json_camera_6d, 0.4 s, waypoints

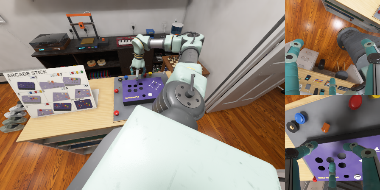R -39 -148 738, -10 66 75, 84 46 -30, 66, tips 0 -48 147, 32 19 147, -33 19 147. L -432 149 52, 0 62 79, 46 -70 55, 142, tips 0 82 147, 71 -41 147, -71 -41 147. Base. Head -62 52. Camera 606, 0 -62 -79
{"right": {"position": [-0.039, -0.148, 0.738], "rotation": [0.541, -0.595, 0.594, 0.836, 0.460, -0.300], "gripper": 0.066, "thumb": [0.000, -0.048, 0.147], "index": [0.032, 0.019, 0.147], "middle": [-0.033, 0.019, 0.147]}, "left": {"position": [-0.432, 0.149, 0.052], "rotation": [-0.887, -0.363, 0.284, 0.461, -0.698, 0.547], "gripper": 0.142, "thumb": [0.000, 0.082, 0.147], "index": [0.071, -0.041, 0.147], "middle": [-0.071, -0.041, 0.147]}, "base": [0.000, 0.000, 0.000], "head": [-1.089, 0.904]}

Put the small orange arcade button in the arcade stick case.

{"right": {"position": [-0.045, -0.158, 0.751], "rotation": [0.225, -0.683, 0.695, 0.967, 0.242, -0.076], "gripper": 0.044, "thumb": [0.000, -0.033, 0.147], "index": [0.025, 0.015, 0.147], "middle": [-0.025, 0.015, 0.147]}, "left": {"position": [-0.432, 0.148, 0.052], "rotation": [-0.887, -0.364, 0.283, 0.461, -0.699, 0.546], "gripper": 0.142, "thumb": [0.000, 0.082, 0.147], "index": [0.071, -0.041, 0.147], "middle": [-0.071, -0.041, 0.147]}, "base": [0.000, 0.000, 0.000], "head": [-1.087, 0.904]}
